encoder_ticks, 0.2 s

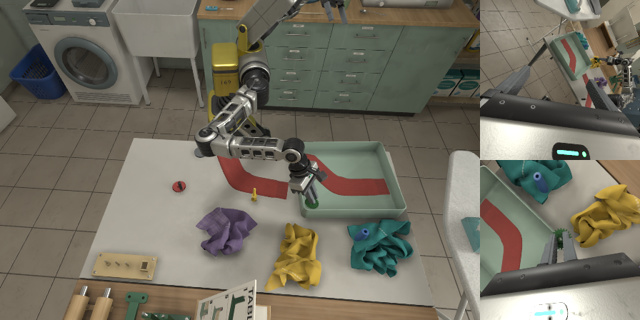R joints 93 132 -79 112 -96 75 19, 205 -632 970, 39 -31 -87, -62 -79 0, 12. L joints 88 41 -38 102 -70 85 26, 420 87 1202, 21 -79 -57, -74 -51 43, 110. Torso joints 337. Base. Camera -65 -1111 1835, 3 60 -80, 100 -6 -1
3111,3550,1150,3328,951,2903,2262,12,3052,2518,1616,3206,1250,3018,2344,110,337,0,0,2048

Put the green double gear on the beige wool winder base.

3113,3553,1150,3328,953,2902,2259,0,3053,2519,1617,3210,1250,3017,2346,110,337,-44,2,1988
